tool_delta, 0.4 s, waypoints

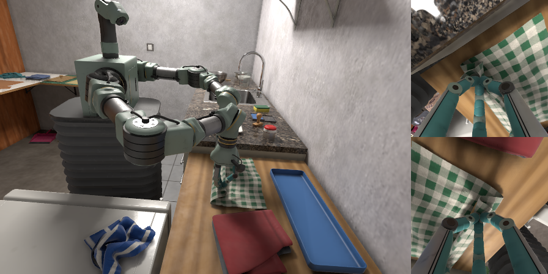R 80 460 636, -4 100 0, -100 -4 7, 3, tips 0 -9 147, 8 5 147, -9 3 147. L 96 460 859, -4 100 0, 100 4 -7, 0, tips 0 8 148, 6 -4 148, -8 -5 149. Base. Camera 512, 2 41 91, 100 -6 0

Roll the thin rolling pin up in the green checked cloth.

R500492504500500500537t500528479i464479465m536481466 L500508504500500500548t500468477i464521464m540523461 B500500500
